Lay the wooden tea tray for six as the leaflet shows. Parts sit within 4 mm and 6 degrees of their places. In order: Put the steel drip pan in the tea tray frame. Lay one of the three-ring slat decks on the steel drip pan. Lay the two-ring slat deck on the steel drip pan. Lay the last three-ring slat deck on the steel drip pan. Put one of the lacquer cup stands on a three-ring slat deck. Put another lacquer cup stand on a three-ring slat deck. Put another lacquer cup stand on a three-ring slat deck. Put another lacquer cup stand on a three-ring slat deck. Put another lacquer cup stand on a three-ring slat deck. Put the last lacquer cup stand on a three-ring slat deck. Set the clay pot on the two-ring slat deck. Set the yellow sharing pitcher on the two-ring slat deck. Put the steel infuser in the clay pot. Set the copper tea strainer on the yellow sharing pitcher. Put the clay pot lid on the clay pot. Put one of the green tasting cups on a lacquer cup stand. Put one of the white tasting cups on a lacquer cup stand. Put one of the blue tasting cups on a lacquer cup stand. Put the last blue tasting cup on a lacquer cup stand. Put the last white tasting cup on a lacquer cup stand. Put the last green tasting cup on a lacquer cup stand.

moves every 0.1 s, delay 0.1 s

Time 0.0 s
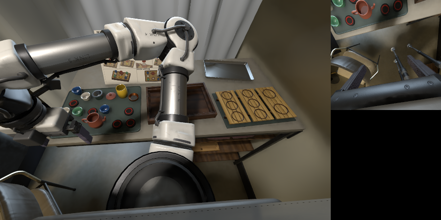C555 R431588288500600499600500506110e507543336

hold
R503502503500501500500
R508505507500503500460
R518508516500507501460
R529510526500511502460
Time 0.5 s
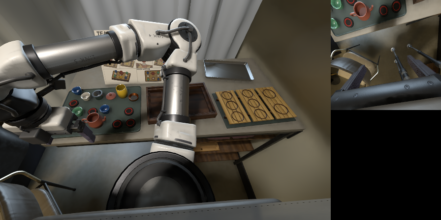C555 R435590291500600499600500501100e513545336

R537511534500514502460
R541511537500515501460
R543511538501516501460
R543510538501516501468e565510470
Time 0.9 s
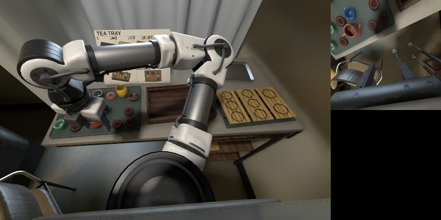C555 R449594304497600499599503483050e531552333

R543510538501516502500e561502462
R543510538501516501500e555506462
R543510539501516501500
R542510539501516501500
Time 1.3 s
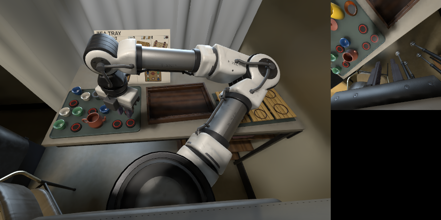C555 R467598319495600501592505461025e556556319

R543509539501516501500
R543510538501516501500
R543510539502517502500
R542510539502517501500
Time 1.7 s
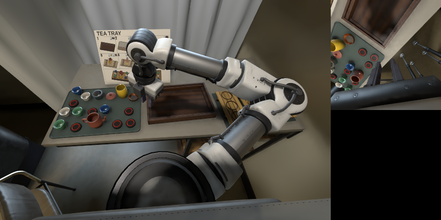C555 R487603337493600504578508438025e573565302

R542510539502516501500
R543510539502516501500
R543510539502516501500
R543510539502516501500
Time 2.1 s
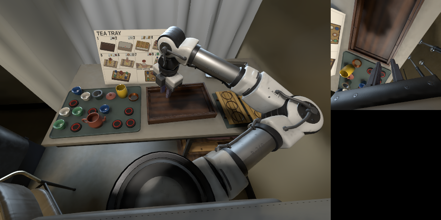C555 R503607351492599507564511424025e577569296

R542511539502516501500
R543511539502516500500
R542511539502516500500
R542512539503516500500
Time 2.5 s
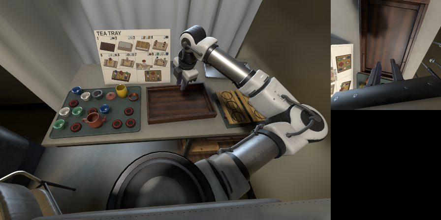C555 R523612369494599511543513410025e580572291

R542513540503516501500
R542513540502516501500
R542513539502515500500
R541515539503515500500
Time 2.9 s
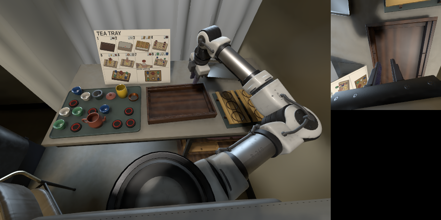C555 R541618384496599515521515404025e579574294

R541516539503516500500
R540518539503516500500
R538521537502515500500
R535524534502513500500
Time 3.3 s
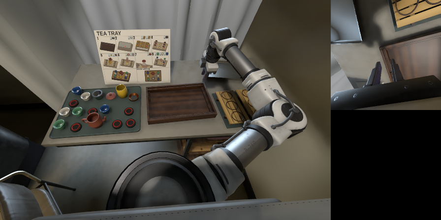C555 R556625398499598518502518402025e576576298

R526523526502510499500
R514520516502506499500
R505512508
R500505503
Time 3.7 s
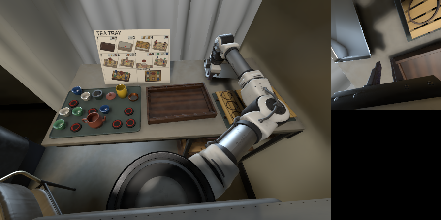C555 R566634406502598519490519402025e572579304

hold
hold
hold
B501498500
B502492500
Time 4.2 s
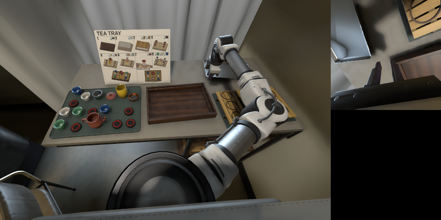C555 R566634407502598520490520402025e571580305

B504484500
B506476500
B508470500
B509465500
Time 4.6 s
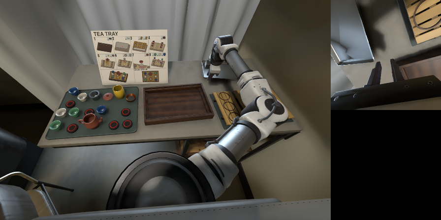C555 R566634407502598520490520403025e571580305

B510461500
B510459500
B511459500
B510461499
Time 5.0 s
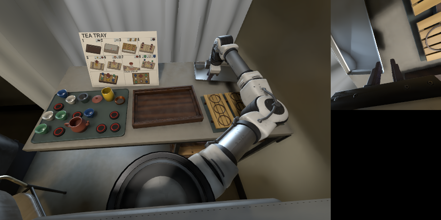C555 R566634407502598520490520402025e573580306

B509464499
R500500500 B508469500
B506476500
B504484500
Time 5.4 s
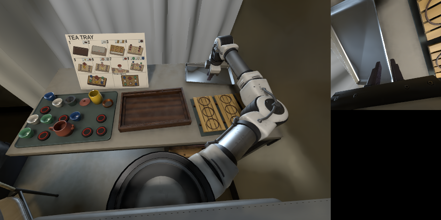C555 R566634407502598520490520402025e571580305

B502492500
hold
hold
hold
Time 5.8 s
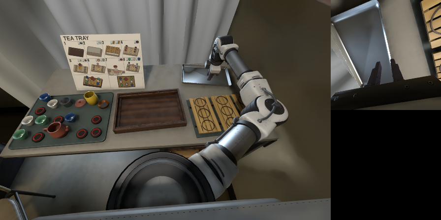C555 R566634407502598520490520402025e571580305

hold
R500501500
R500507500
R500516499
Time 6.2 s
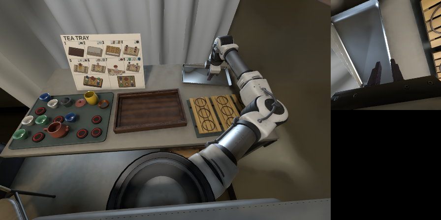C555 R566635407502598520490520403025e571580305

R501527499
R501533499
R501528500
R500518500
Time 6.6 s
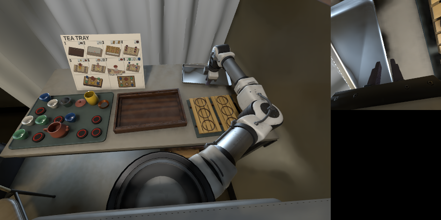C555 R566646406502598520490520402025e571584304

R500508500
hold
hold
R500499500500500500475
hold
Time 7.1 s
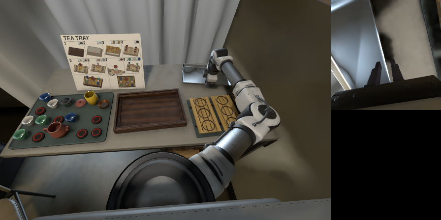C555 R566649406502598520490520402025e571587304

hold
hold
hold
hold
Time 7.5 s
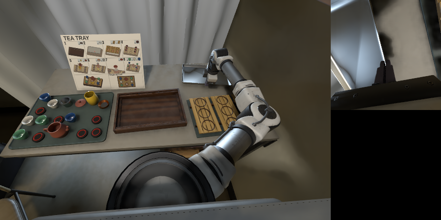C555 R566649406502598520490520402002e571586304

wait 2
R500493500
R499485499
R493472494
R484465486501499500500
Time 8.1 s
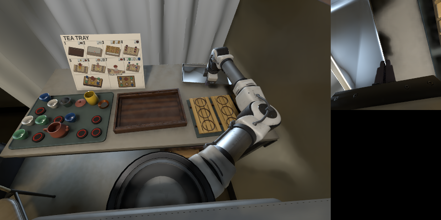C555 R566646406502598519490519402002e571585304

R474466476500498500500
R467473468499497500500
R462480462499497501500
R461484460499497501500e513499477
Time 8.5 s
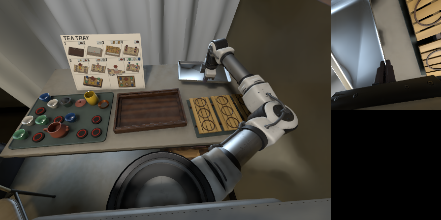C555 R554633395502598518493518402002e577578296

R460487458499497500500
R460490458499496500500
R460492458499496501500
R461493458499497501500
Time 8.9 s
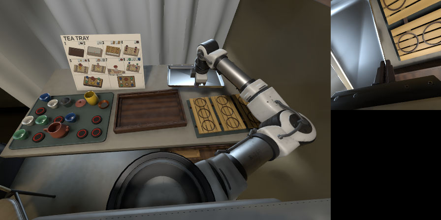C555 R540628381501599517497517401002e580578290

R460494458499497500500
R459495459499497500500
R458496460499496500500
R457497461499496501500
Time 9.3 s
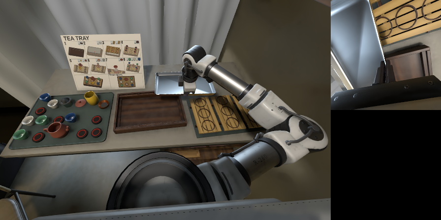C555 R524626364501599514501514401002e582577287

R455499462499497501500e496504509
R454500464499497501500
R453502466499496500500
R452503469499496500500
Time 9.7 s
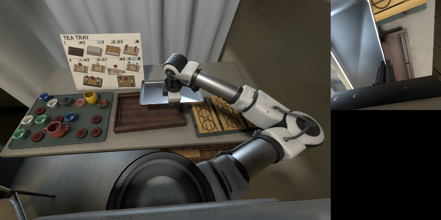C555 R506624348499599512505512401002e580576290

R452507472500497500500
R456510477500497501500
R468511485
R482511492500499501500e490509513
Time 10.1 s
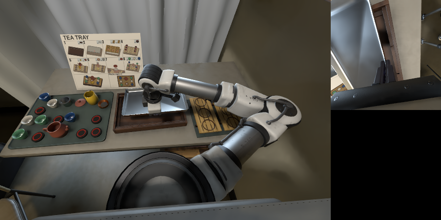C555 R487627337500599511510511401002e573576303

R493506497
R498502499
hold
hold
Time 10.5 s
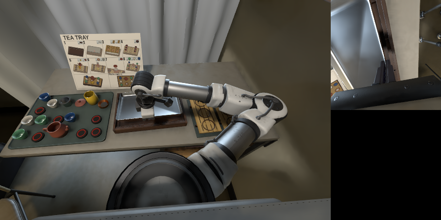C555 R482631334499599510511510401002e570578306

R500503501
R499509500
R499514500
R499515500
R500513501502500500500
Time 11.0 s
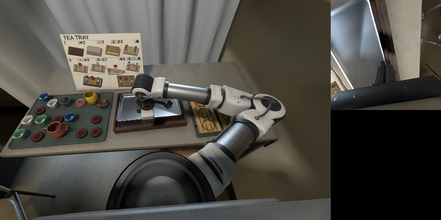C555 R482634334499599510511510401002e570580306

R501510500
R500508500
R500507500
hold
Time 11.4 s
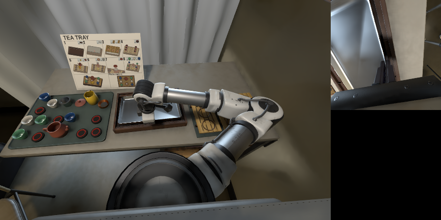C555 R482639334499599511511511401002e570582306

hold
hold
R500499500500500499500
R500499500499500499510
hold
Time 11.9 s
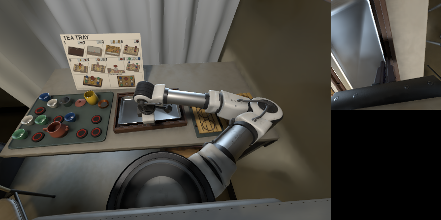C555 R482640334499599511511511401002e570582306

hold
R500500500501500500500
hold
hold
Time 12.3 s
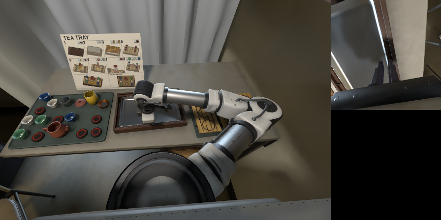C555 R482640335499599511511511401012e570582306

hold
R501494500
R503487500
R516482500499497500500
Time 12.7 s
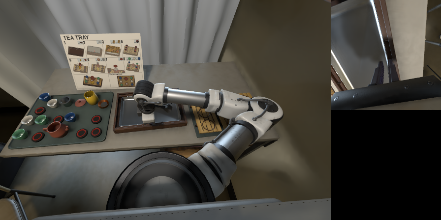C555 R482639334499599511511511401012e570582306

R530482500499493500540e521491470
R544484500499490500540e529494454
R552488499498488499540e528495448
R556492499498488499540
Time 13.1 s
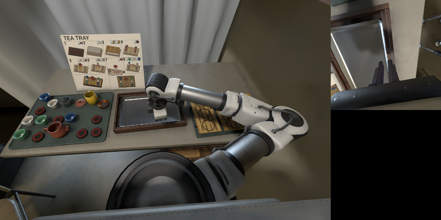C555 R495632334498600509521510403012e578579295

R557494500498488499540
R557495500498487499540
R557496500498487499532
R557498500498487499500e508501456
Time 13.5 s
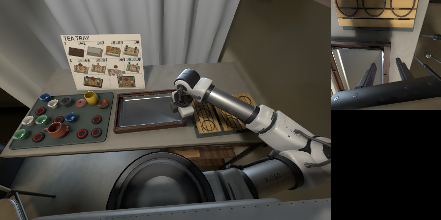C555 R519630334497600506538507408059e587578272

R557499499498487499500
R557500499499487498500
R557500500499487498500
R557502500498487498500
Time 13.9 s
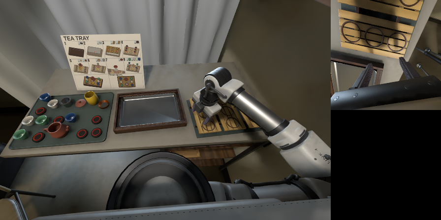C555 R542630334497600504555505416070e589577255

R557503500498487499500
R557505500499487499500
R556506500499488498500
R553509500499488498500e499505493
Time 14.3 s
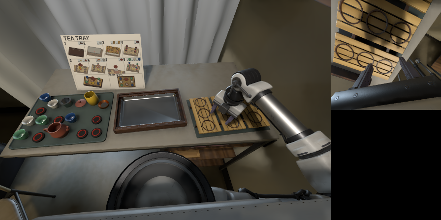C555 R566631334498600502569503428070e589577246

R548512501499489498500
R534514500500492499500
R519512500500496499500
R507507500
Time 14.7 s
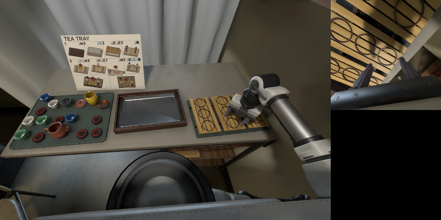C555 R583637334499600500578501437070e588579243

hold
hold
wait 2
R500507501
R499514501
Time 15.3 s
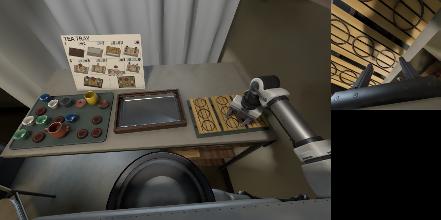C555 R584638334500600500578500438070e588580243

R499517500
R500513500
R500507500
R500503500
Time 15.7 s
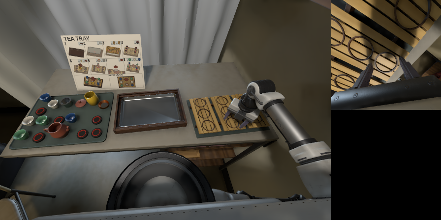C555 R584644334500600500578500438070e588582243

R500501500500500500480
hold
hold
hold
hold
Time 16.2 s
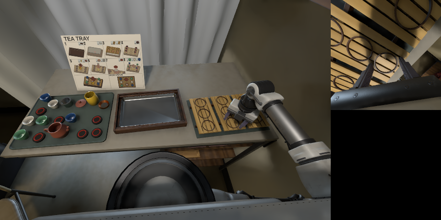C555 R584644334500600500578500438060e588582243

hold
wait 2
R500495500
R498489500
R490484501
